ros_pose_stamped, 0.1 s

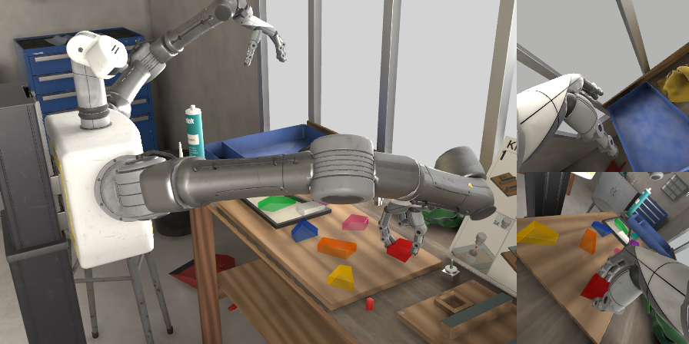R 615 -363 48, 0 -1 -100, -32 95 -1, 41, tips 14 21 134, 26 78 135, 7 78 135, -11 46 60. L 663 379 332, 0 0 -100, -100 0 0, 104, tips 9 10 133, 25 -112 135, 6 -113 135, -11 -113 131. Camera -117 -1180 688, 39 83 -39, 90 -44 -4
right_pose: {position: {x: 0.6153, y: -0.3631, z: 0.0484}, orientation: {x: -0.164, y: 0.987, z: -0.005, w: 0.000}}
right_gripper: {position: 0.0413}
right_thumb: {thumb_x: 0.0137, thumb_y: 0.0206, thumb_z: 0.1340}
right_index: {index_x: 0.0259, index_y: 0.0785, index_z: 0.1353}
right_middle: {middle_x: 0.0071, middle_y: 0.0778, middle_z: 0.1353}
right_ring: {ring_x: -0.0109, ring_y: 0.0463, ring_z: 0.0603}
left_pose: {position: {x: 0.6634, y: 0.3792, z: 0.3320}, orientation: {x: 0.707, y: -0.707, z: -0.001, w: 0.000}}
left_gripper: {position: 0.1037}
left_thumb: {thumb_x: 0.0088, thumb_y: 0.0099, thumb_z: 0.1331}
left_index: {index_x: 0.0249, index_y: -0.1125, index_z: 0.1348}
left_middle: {middle_x: 0.0065, middle_y: -0.1125, middle_z: 0.1353}
left_ring: {ring_x: -0.0114, ring_y: -0.1132, ring_z: 0.1313}

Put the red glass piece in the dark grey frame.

right_pose: {position: {x: 0.6148, y: -0.3605, z: 0.0684}, orientation: {x: -0.170, y: 0.985, z: -0.005, w: 0.000}}
right_gripper: {position: 0.0265}
right_thumb: {thumb_x: 0.0147, thumb_y: 0.0417, thumb_z: 0.1298}
right_index: {index_x: 0.0248, index_y: 0.0679, index_z: 0.1333}
right_middle: {middle_x: 0.0061, middle_y: 0.0673, middle_z: 0.1323}
right_ring: {ring_x: -0.0109, ring_y: 0.0460, ring_z: 0.0605}
left_pose: {position: {x: 0.6633, y: 0.3793, z: 0.3320}, orientation: {x: 0.707, y: -0.707, z: -0.001, w: 0.000}}
